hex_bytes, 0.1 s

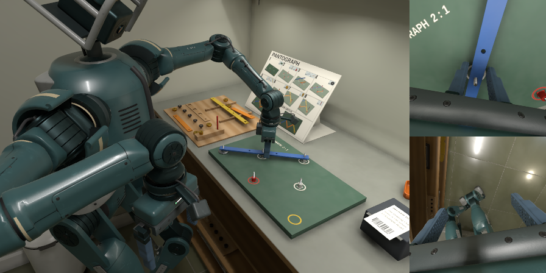R -73 445 376, -1 100 0, -58 0 -82, 110. L 213 633 927, 0 100 0, -24 0 -97, 32. Base. Camera 676, -2 52 86, 100 3 0

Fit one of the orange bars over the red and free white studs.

8008008008008008000007F17DC76680080081DB5B800800800
